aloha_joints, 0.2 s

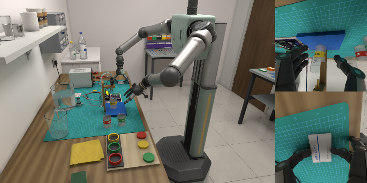R joints 67 58 -104 68 -55 1 -72, 487 -503 8, -2 0 -100, -99 13 2, 46, tips 0 -33 130, 23 80 144, 0 31 132, -23 81 143. L joints 56 35 -111 115 10 -68 -2, 488 38 97, 69 -18 -70, 24 97 -1, 69, tips 0 44 145, 23 -42 147, 0 -43 147, -23 -43 146. Torso joints 811. Base. Camera 613 1211 710, -16 -89 -42, -99 17 1
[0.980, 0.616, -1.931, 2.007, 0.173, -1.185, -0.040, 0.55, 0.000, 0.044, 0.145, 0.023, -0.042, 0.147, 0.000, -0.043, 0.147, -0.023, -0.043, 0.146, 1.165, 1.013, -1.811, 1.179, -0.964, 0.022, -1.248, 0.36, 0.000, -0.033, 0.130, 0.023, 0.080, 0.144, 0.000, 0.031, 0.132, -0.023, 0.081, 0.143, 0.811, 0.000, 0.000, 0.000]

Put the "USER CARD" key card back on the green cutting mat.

[0.978, 0.616, -1.926, 2.008, 0.168, -1.187, -0.039, 0.55, 0.000, 0.044, 0.145, 0.023, -0.042, 0.147, 0.000, -0.043, 0.147, -0.023, -0.043, 0.146, 1.151, 1.021, -1.811, 1.199, -0.936, -0.001, -1.238, 0.37, 0.000, -0.034, 0.131, 0.023, 0.077, 0.145, 0.000, 0.031, 0.133, -0.023, 0.078, 0.145, 0.810, 0.000, 0.000, 0.000]
